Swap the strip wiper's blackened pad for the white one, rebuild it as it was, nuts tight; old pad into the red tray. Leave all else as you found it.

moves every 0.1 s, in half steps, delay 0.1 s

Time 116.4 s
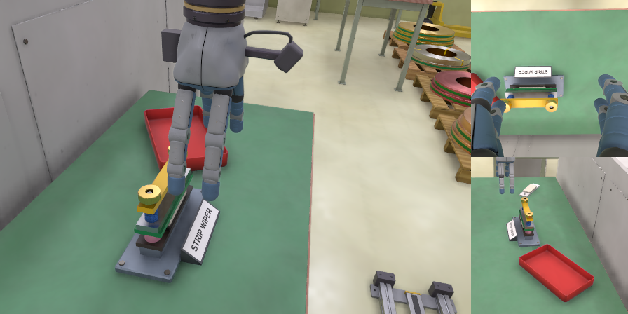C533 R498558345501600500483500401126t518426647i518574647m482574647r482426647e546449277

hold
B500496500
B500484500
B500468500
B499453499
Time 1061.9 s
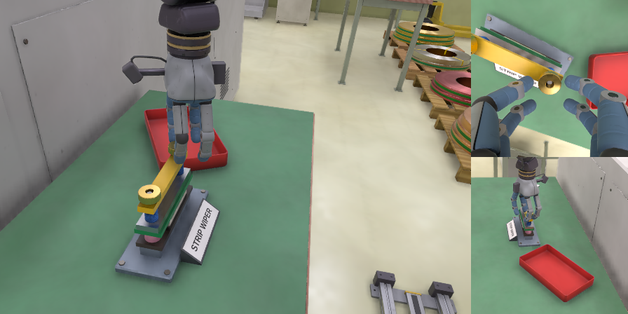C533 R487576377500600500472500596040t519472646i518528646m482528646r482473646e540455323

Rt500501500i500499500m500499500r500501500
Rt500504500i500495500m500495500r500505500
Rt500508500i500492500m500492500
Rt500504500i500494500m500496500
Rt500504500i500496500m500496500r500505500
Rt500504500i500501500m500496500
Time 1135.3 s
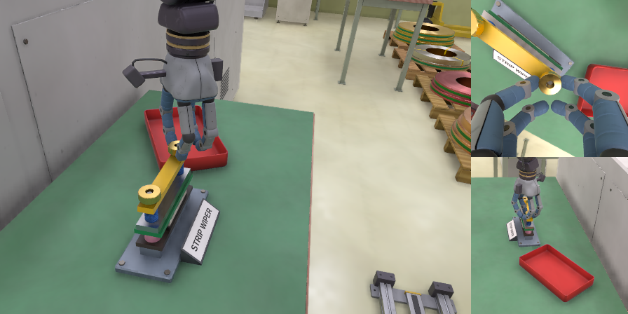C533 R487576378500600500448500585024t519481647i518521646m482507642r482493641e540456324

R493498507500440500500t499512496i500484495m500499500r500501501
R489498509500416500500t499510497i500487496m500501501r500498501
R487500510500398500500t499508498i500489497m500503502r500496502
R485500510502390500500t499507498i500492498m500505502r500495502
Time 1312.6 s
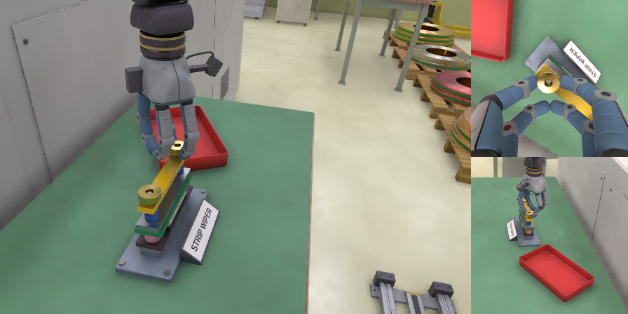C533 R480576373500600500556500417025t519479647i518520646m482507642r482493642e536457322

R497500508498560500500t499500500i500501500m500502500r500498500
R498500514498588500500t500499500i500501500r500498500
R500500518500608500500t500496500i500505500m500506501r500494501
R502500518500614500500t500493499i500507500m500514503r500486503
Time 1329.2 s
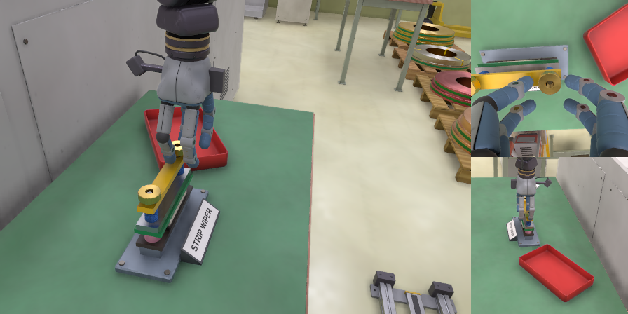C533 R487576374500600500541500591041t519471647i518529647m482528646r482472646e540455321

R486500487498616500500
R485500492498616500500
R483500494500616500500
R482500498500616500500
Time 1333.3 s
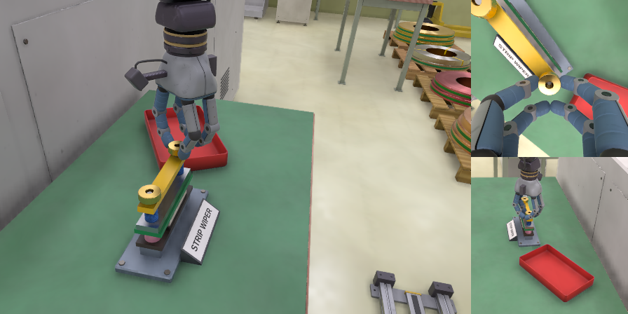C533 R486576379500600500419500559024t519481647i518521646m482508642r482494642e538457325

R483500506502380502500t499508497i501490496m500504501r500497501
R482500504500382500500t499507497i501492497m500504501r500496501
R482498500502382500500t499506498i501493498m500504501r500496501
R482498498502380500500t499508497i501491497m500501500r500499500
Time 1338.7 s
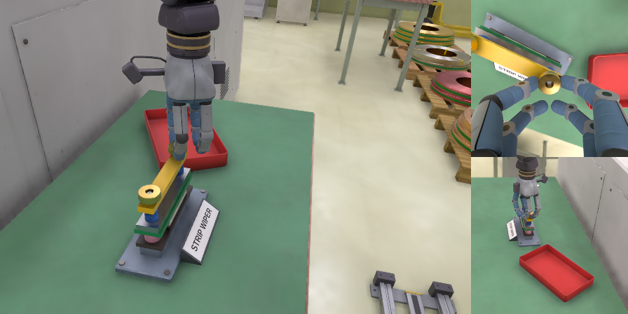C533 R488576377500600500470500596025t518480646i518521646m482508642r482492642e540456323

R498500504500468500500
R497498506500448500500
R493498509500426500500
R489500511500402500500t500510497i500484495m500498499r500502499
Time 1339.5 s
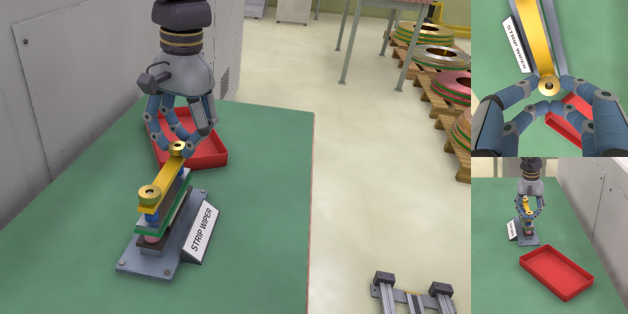C533 R484576380500600500402500522024t519480646i518520646m482507643r482493643e537458326

R482498500502380500500t499507498i501490497m500503501r500498501
R482500498502380500500i501491498r500498501
R485500490500380502500t499506498i501493498m500504501r500496501
R484500488500380502500t499505498i501493498
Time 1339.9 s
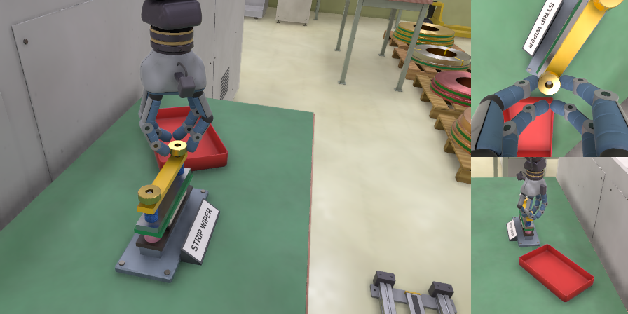C533 R481576380500600500412500452024t519480647i518520646m482509643r482491643e536458326

R488500483500380500500i501493498r500497501
R492500483502380500500t499507498i501492498m500499500r500501500
R496500482502380500500t499511496i501488496m500495498r500505498
R500500482502382502500t499513496i501485495m500492497r500509497
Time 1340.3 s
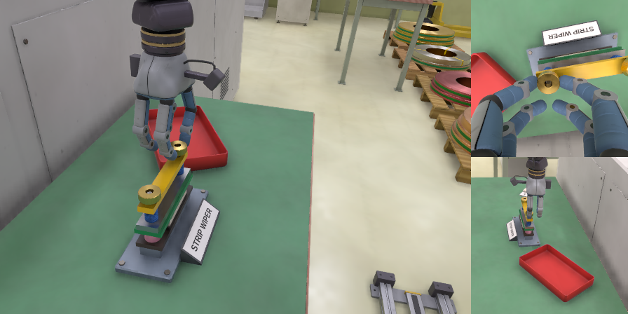C533 R479576376500600500488500401025t519479647i518520647m482511644r482488644e535458324

R500500484500394500500i501485494r500507497
R505498487500414500500t500509497i501489496m500499500r500501500
R503500492500444500500i501489496m500501500r500499500
R504500496500474500500t500508497i501490497m500502501r500498501
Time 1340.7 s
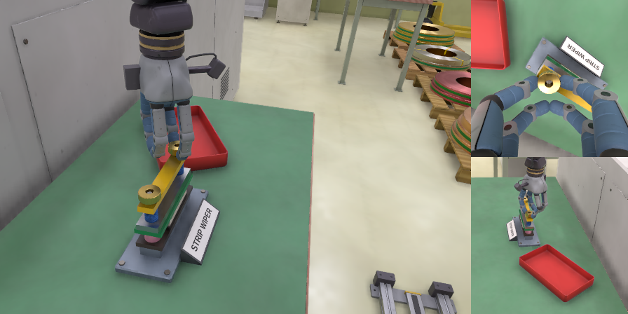C533 R479576373500600500553500415024t519480647i518520646m482507643r482493643e536457322

Rt499507497i501492497m500503501r500497501
Rt499507498i501492498m500503501r500497501
Ri502492498m500502501r500498501
R500498500500502500500t500504499i501496499m500499500r500501500
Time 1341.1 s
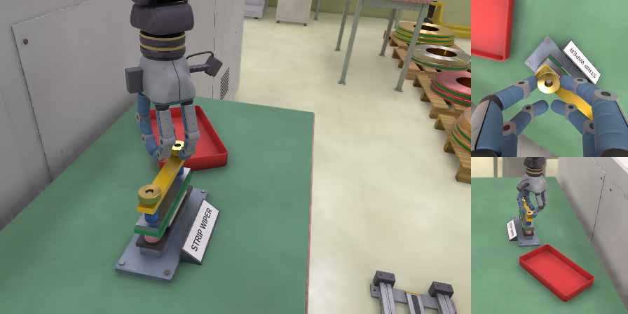C533 R480576373500600500558500418025t519479647i518520646m482510644r482490644e536457322

R498500500500508500500t501500500i500499500
R498500502500520500500i500501500m500499500r500501500
R496500504500536500500t500499500m500501500r500499500
R497500508500560500500i500501500
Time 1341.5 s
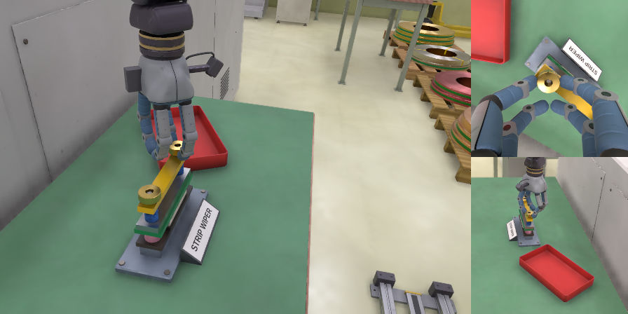C533 R479576373500600500550500413027t519478647i518521647m482509644r482491644e536457322

R497500512500588500500t500499500i500501500m500502500r500498500
R500500516498606500500t500495499i500505499m500506500r500494500
R500500518498614500500t500492499i500507500m500514502r500486502
R504502518498616500500t499494499i500506500m500515502r500485502
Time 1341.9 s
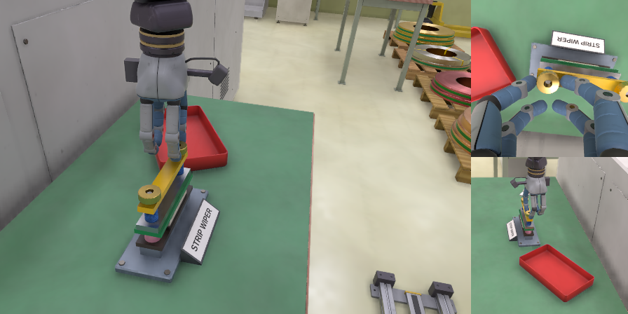C533 R479576377500600500480500402036t519473646i518525646m482514644r482485644e535458324

R508500515500616500500t499498500m500512502r500488502
R512500515500616500500t500502500i500501500m500507501r500493501
R514500513500616500500m500504501
R515502508498616500500r500498501
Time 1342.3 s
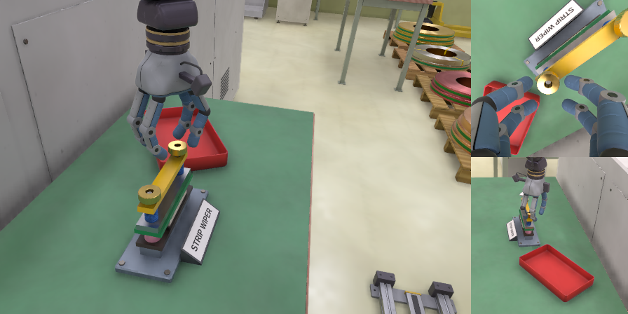C533 R481576380500600500415500448040t519472646i518528646m482526646r482473646e536458325

R517500504498616500500
R518500502498616498500
R518500498498616498500
R515500494500616500500
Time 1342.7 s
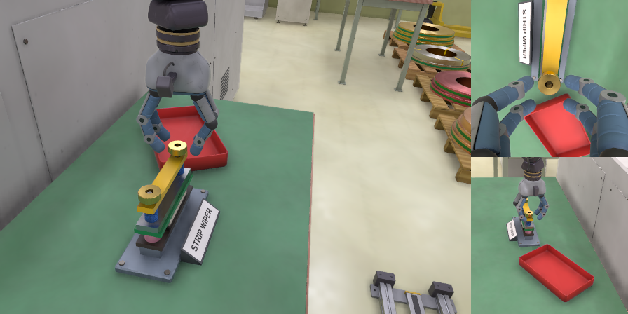C533 R484576380500600500401500516040t519472646i518528646m482527646r482472647e537458326

R515500492500616500500
R513500488500616500500
R511500487498616500500
R508500483498616500500
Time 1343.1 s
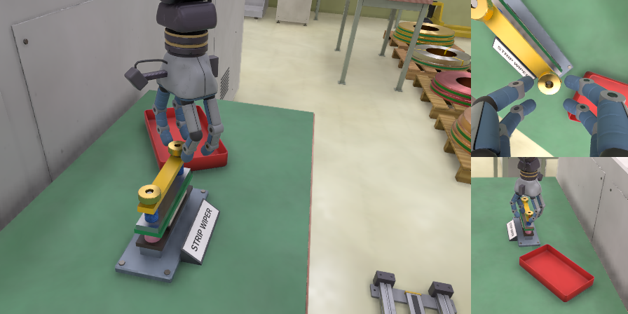C533 R487576378500600500444500583040t519472646i518528646m482527646r482472647e539456324

R504502483498616500500
R500500482500616500500
R496500482500616498500
R494500485498616500500
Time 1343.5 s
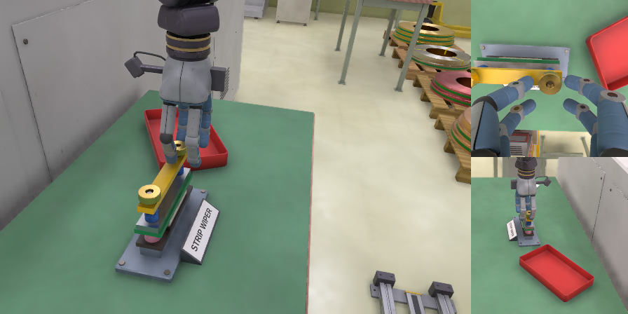C533 R488576375500600500521500598040t519472646i518528646m482527646r482472647e540455322

R490500487498616500500
R488500487498616500500
R485500490500616498500
R483500494500616500500
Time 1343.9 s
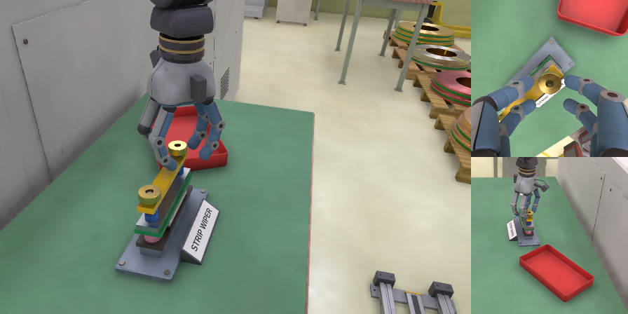C533 R486576372500600500586500552040t519472646i518528646m482527646r482472647e540455321

R481500496500616500500
R482500500498616500500
R482500504498616500500
R489500505498592500500
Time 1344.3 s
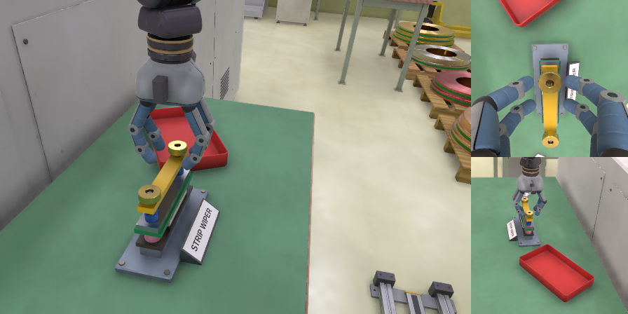C533 R482576372500600500593500464040t519472646i518528646m482527646r482472647e537456321

R494500503500548500500
hold
hold
hold
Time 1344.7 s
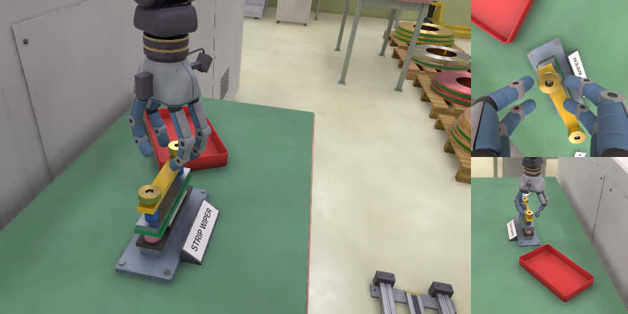C533 R481576372500600500583500445040t519472646i518528646m482527646r482472647e537456321

Rt500503500i500497500m500497500r500504500
Rt500506500i500493500m500496500r500505500
Rt500509500i500495500m500496500r500505500
Rt500504500i500495500m500496500r500505500
Rt500504500i500495500m500496500r500505500
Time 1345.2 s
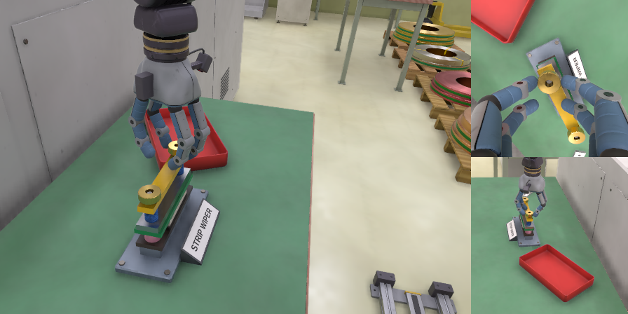C533 R481576372500600500584500445028t519479647i518523646m482523646r482477647e537456321

Rt500499500m500496500r500505500
Rt500501500i500499500m500499500r500501500
Rt500505499i500493498m500495499r500506498
Rt500511496i500487495m500489496r500512495
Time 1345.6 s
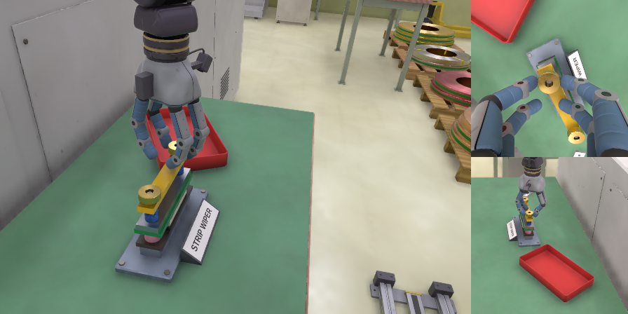C533 R481576372500600500584500445027t519478647i518521647m482520646r482481647e537456321

Rt500513496i500483494m500485495r500515494
R500500498500496500500
R502500498500486500500t500513496i500483494r500507498
R504500498500470500500r500503499
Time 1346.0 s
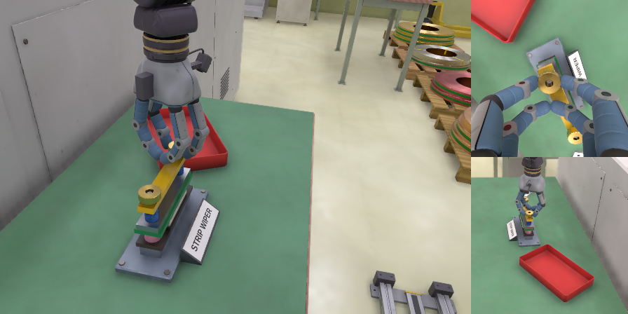C533 R481576372500600500585500447024t519480646i518520646m482508642r482494641e537456321

R508500497500450500500t499511496m500498500r500502500
R512500497500426500500t499510496i500485495m500499500r500500501
R516500498500402500500t499509497i500487496m500501501r500498501
R516500500502388500500t499508498i500489497m500503501r500497501
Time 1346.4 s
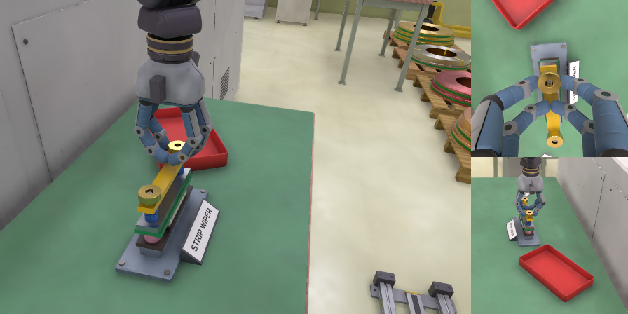C533 R483576371500600500600500494025t519480646i518520646m482508643r482493643e538455321

R516500502502382500500t499508498
R517500506502382500500t500507498i500490497m500503501r500497501
R514500513500380500500t500506498i500490497m500503501r500497501
R510500515500380500500t500505498i500491497m500504501r500497501
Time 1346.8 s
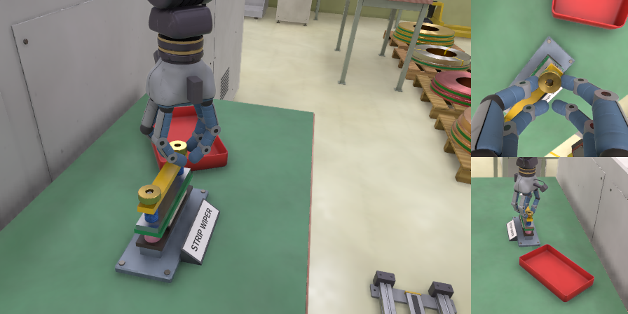C533 R486576372500600500572500569025t519480647i518521647m482511644r482490644e540455321

R508500517500382502500i500492498r500497501
R508500515500382500500i500491497
R502498518502380500500t499506498i500489497m500499500r500501500
R498500516502380500500t499509497i500486495m500496498r500504498
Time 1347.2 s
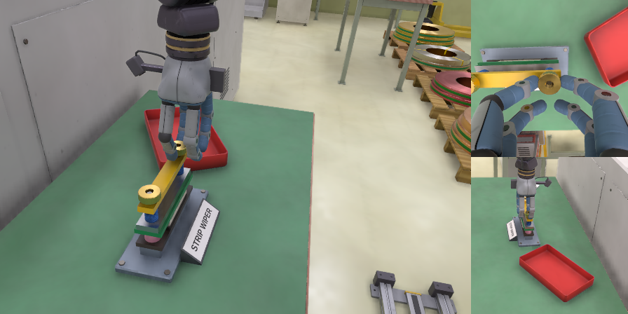C533 R487576376500600500498500600025t519480647i518521647m482514644r482488644e540455323

R498500516500382500500t499511496i500484494m500493497r500507497
R492500515500382500500
R492500515502380500500i500485495
R487500512502380502500t500510497m500499500r500501500
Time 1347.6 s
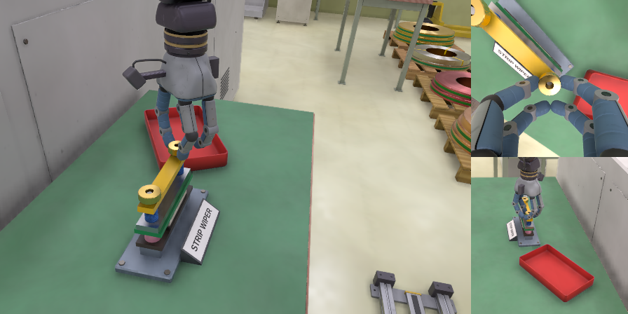C533 R486576379500600500425500566024t519480646i518521646m482508642r482494642e539457325

R483500508500380500500
R483498506500382500500t499509497i500487496m500501501r500499501
R482500502502382500500t499508497i500488496
R482498500502382502500i500490497m500503501r500497501
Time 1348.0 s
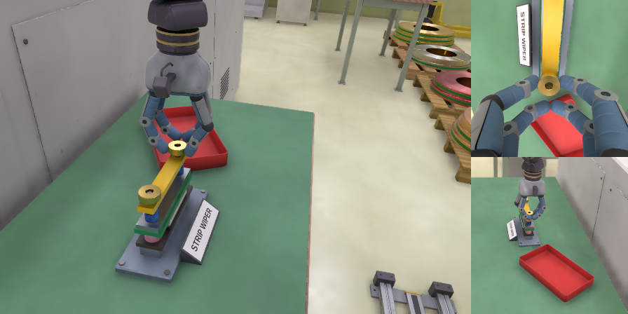C533 R483576380500600500400500490024t520480647i518520646m482509643r482493643e537458326

R482500498502380502500t499507498i501492498m500504501r500496501
R485500490500380500500t499506498i501493498m500505501r500495501
R484500488502380500500t499508497i501491497m500501500r500499500
R490500483502382500500t499509497i501488496m500498499r500502499
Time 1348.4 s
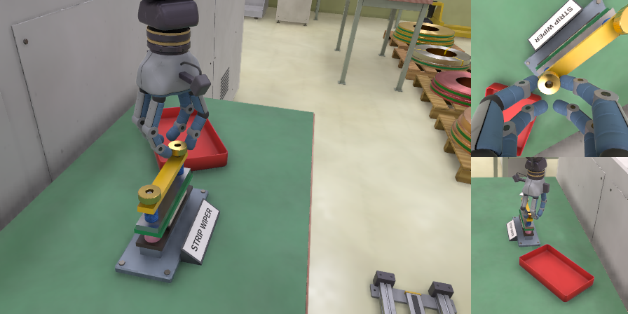C533 R480576378500600500440500420025t519479647i518520646m482513644r482489644e535458325

R490498485500382502500t499512496i501485495m500493498r500507498
R496500482500382500500t499513495i501484494m500493497r500507497
R500500482500380500500i501484494m500494498
R502500482502392502500t499512496i501485495m500498499r500502499
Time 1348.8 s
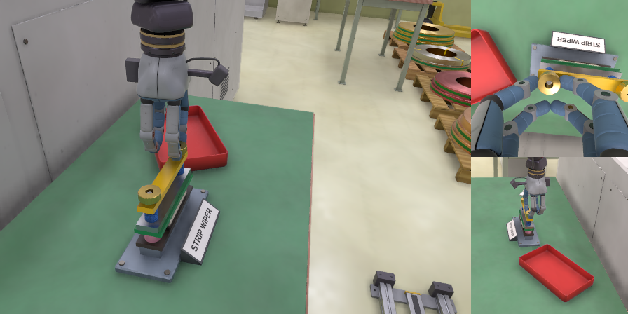C533 R479576375500600500519500402024t519480646i518520646m482508642r482494642e535458323

R504500485500416500500t500511496i501486495m500499500r500501500
R503498492500446500500m500500501r500500501
R499500494500474500500t499511496i501487496
Ri501488496m500501500
